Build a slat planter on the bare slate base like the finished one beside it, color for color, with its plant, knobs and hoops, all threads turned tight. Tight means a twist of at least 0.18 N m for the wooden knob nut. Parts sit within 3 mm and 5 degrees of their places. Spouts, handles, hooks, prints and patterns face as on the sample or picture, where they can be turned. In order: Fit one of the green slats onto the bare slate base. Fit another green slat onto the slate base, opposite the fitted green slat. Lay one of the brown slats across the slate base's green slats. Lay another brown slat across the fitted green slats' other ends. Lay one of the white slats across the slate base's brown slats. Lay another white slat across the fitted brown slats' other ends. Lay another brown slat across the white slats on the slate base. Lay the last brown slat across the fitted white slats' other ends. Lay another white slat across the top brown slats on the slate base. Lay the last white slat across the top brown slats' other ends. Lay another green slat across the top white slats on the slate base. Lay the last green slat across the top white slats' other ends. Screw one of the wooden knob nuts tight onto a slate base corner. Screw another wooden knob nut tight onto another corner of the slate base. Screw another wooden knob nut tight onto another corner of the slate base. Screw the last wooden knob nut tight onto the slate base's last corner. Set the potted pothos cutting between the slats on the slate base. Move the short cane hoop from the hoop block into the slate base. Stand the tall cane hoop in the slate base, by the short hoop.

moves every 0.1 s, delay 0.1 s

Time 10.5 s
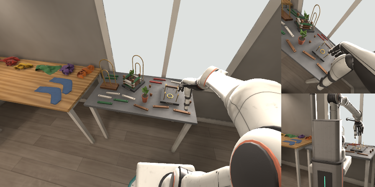C545 R565629377500600501504499600136t521485675i530648677m506649678r482650673l460647646e533529253

hold
R498496500t500506501i500494501m500494500r500494500l500496502
R495491502t500511501i500489501m500488500r500488500l500492504
R484489506500499500500t500511501i500488501m500488500r500488500
R469490512500498500500t500512500i500489500m500488500r500488500
R459494516500498500500t500512500i500489500m500488500r500488500l501497502
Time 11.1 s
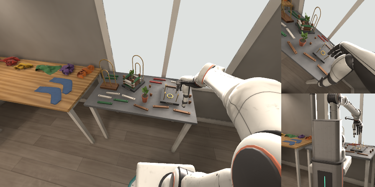C545 R559625379500600501503499600119t521496677i530636678m506637678r482637673l460640650e533529252

R454497518500498500500t500512500i500490500m500488500r500488500l501496502
R451499519t500512500i500489500m500488500r500488500
R451499519t500512500i500489500m500488500r500488500l500494503
R451501518t500511500i500489500m500488500r500488500l500493503
R450502519501501501500t500510500i500489500m500488500r500488500l500491503
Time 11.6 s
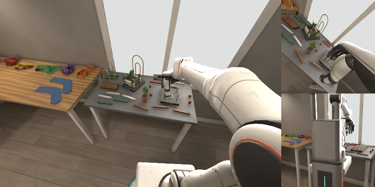C545 R536624389501600500501500600086t521513677i530620678m506620678r482620673l461635652e535529257

R451504519t500509500i500488500m500488500r500488500l500489502
R453506519500502501500t500509500i500488500m500488500r500488500l500488501
R452509519500503501500t500509500i500487500m500488500r500488500l500489500
R452511519501503501500t500509500i500487500m500488500r500488500l500490499
R453513519501503501500t500509500i500488500m500489500r500490500l500490500
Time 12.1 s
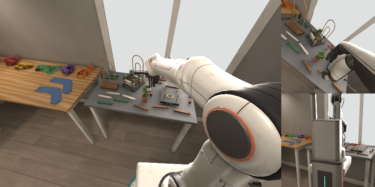C545 R505628400501600499505501600049t521529677i530599678m506599678r482599673l461615655e533529271

R456516519501503501500t500510500i500493500m500495500r500495500l500489500
R457521519501504501500t500510500m500497500r500497500l500488500
R458525518501504501500t501508498i500494498m500496499l500487500
R461528518501504501500t500501500i500499500m500499500l500499500
R464530517501504501500t500502499i500498499m500499499l500498500
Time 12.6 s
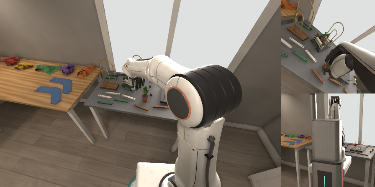C545 R481640411501600499512501599024t522543676i530587677m506589678r482591673l461596655e523535289

R467535516501503501500t501514497i500494499m500497499l500497500
R470538515501503501500t500501500i500502500m500501500l500496500
R474542514t500503500i500499500m500499500l500497500
R478544512502502500500t499493502i500505501m500502501
R483544509
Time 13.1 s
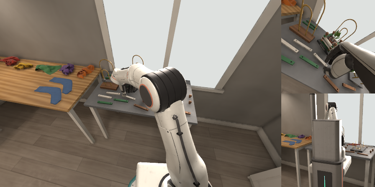C545 R463661419501600499518501598019t522547675i530587677m506588677r482590673l461594655e509546306

R487544507501500501500
R494534505m500501500
R499523502
R501510500
R502502499
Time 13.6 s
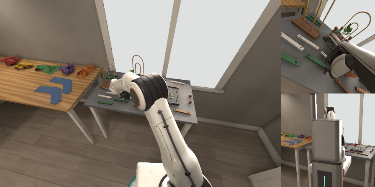C545 R457680422500600499518501598024t521544676i530589678m506590678r482590673l461594655e502558315

hold
hold
R501499499
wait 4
R502498499
hold
hold
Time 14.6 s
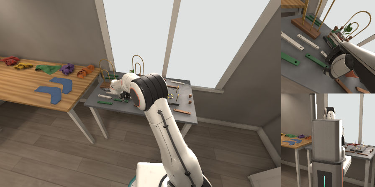C545 R457680422500600500518500598024t521544676i530589678m506590678r482590673l461594655e502558316

R501498498
hold
hold
R499502501
R497506503500501500500
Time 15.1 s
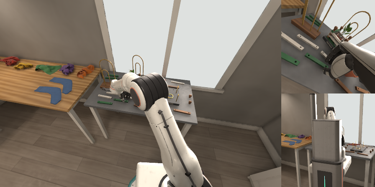C545 R458680422500600500518500598024t521544676i530589678m506590678r482590673l461594655e502557315

R496511504
R496514504
R498514502
R500512500
R500507499
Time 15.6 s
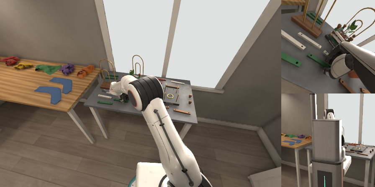C545 R456687424500600499519500598024t521544676i530589678m506590678r482590673l461594655e499562319

hold
R501499499
hold
Rt500501500i500499500m500498500
Rt501513498i501491497m500491496
Rt502515497
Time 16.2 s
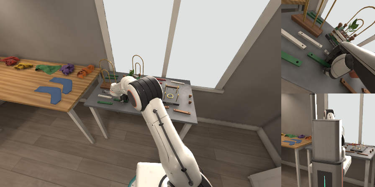C545 R455689424500600500519500598024t521544676i530589678m506589678r482590673l461594655e499563320

Rt502515497i500491497m500491496
Rt502518495i500491497m500491496
Rt502519494
hold
Rt501519494
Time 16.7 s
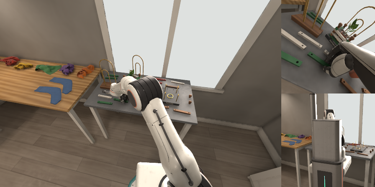C545 R455689424500600500519500598013t523550676i531584676m505583675r482590673l461594655e499563320

hold
hold
R501493499
R501485499
R503471497
R506460494
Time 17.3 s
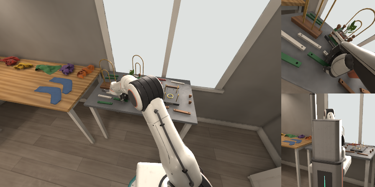C545 R456685424500600500519500598012t523550676i532585676m505583675r482590673l461594655e499562318

R512453491499501500500
R517454487
R523454486499501500500
R528457486498501500500
R534459487
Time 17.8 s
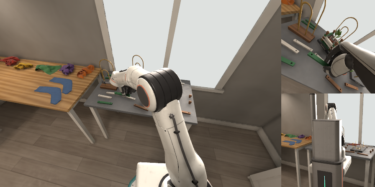C545 R464660419500600500520500598012t523550676i532585676m505583675r482590673l461594655e508548308

R537463488
R541467490498500500500
R543470492
R547473493498501500500
R548477494
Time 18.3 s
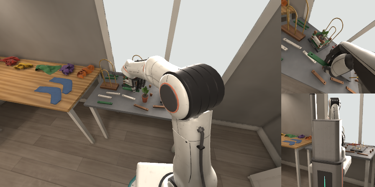C545 R485642414499600498521502598012t523550676i532585676m505583675r482590673l461594655e520537295

R549481497498500500500
R551484498
R552488500499499500500
R551491501499499500500
R552495503
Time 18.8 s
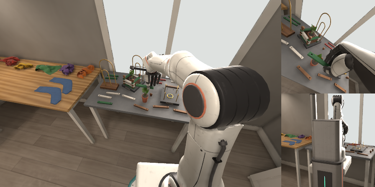C545 R510634413499600496520504598012t523550676i532585676m505583675r482590673l461594655e530533287

R553498504499499499500
R552502505
R552505506499499500500
R550509507499499500500
R549513508500499500500
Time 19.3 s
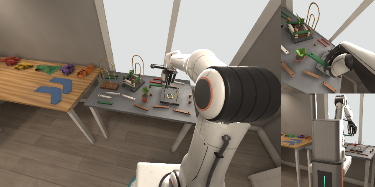C545 R539634416499600493518507598012t523550676i532585676m505583675r482590673l461594655e536533289

R547518508500499499500
R544522508500499499500
R538526508500499500500
R530528506
R517523503
